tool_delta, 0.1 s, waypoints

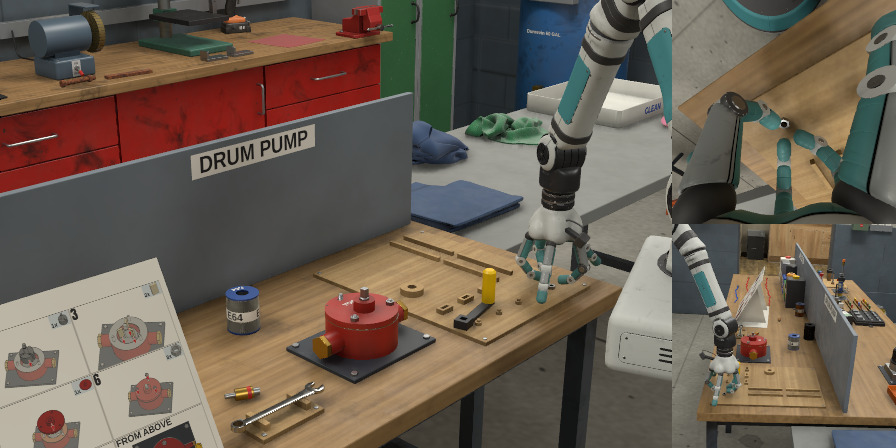R 401 749 1689, 0 100 -1, -78 0 63, 23, tips 0 -20 133, 112 -36 129, 12 16 133, -11 16 133, -111 -36 131. Base. Camera 1613, 0 35 94, 100 1 0

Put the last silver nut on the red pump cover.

R500501514500500497499t500500500i499500501m500500500r500500500l498499499 B500499500
